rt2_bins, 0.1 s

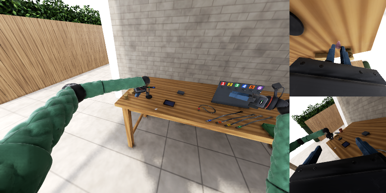R 695 -438 275, 64 77 -7, 73 -63 -27, 110. L 957 194 53, 24 42 -87, -67 72 16, 17. Camera 152 9 565, 84 11 -54, 13 -99 0

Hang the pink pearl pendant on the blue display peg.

0 128 128 128 128 128 128 0 128 124 131 135 136 100 221
